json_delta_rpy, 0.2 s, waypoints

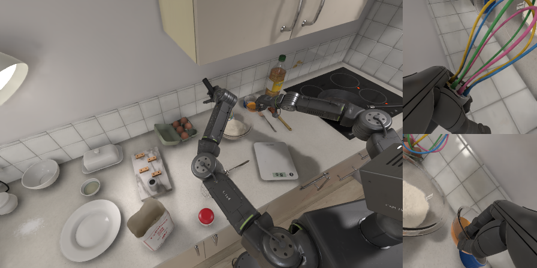R 731 -33 125, 34 9 -94, 77 55 33, 0, tips 14 30 105, 19 42 106, 4 40 103, -10 42 101, -22 48 92. L 769 223 216, 57 61 -55, -70 72 6, 9, tips 13 -2 105, 16 -25 71, 5 -23 66, -7 -20 65, -15 -30 83. Base. Camera 10 398 836, 65 -11 -75, -20 -98 -4

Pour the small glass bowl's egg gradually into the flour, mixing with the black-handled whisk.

{"right": {"position": {"x": 4.9, "y": 33.0, "z": -0.6}, "rotation": {"roll": -6.7, "pitch": -4.3, "yaw": 0.3}, "thumb": {"thumb_x": -0.6, "thumb_y": 25.0, "thumb_z": -11.0}, "index": {"index_x": -3.0, "index_y": -15.0, "index_z": -7.0}, "middle": {"middle_x": -0.5, "middle_y": -1.7, "middle_z": -1.2}, "ring": {"ring_x": 0.2, "ring_y": -1.8, "ring_z": -0.9}, "little": {"little_x": -3.0, "little_y": -2.0, "little_z": 0.0}}, "left": {"position": {"x": 11.3, "y": -6.7, "z": -49.8}, "rotation": {"roll": 1.6, "pitch": -0.4, "yaw": 0.1}, "grip": 0.11, "thumb": {"thumb_x": -0.6, "thumb_y": -0.6, "thumb_z": 0.1}, "index": {"index_x": 0.1, "index_y": 0.3, "index_z": -2.1}, "middle": {"middle_x": 0.3, "middle_y": -0.3, "middle_z": -2.0}, "ring": {"ring_x": 0.0, "ring_y": 0.6, "ring_z": -2.8}, "little": {"little_x": 1.1, "little_y": 0.6, "little_z": -0.6}}, "base": {"forward": -0.1, "left": 0.2, "turn_left": 0.0}}
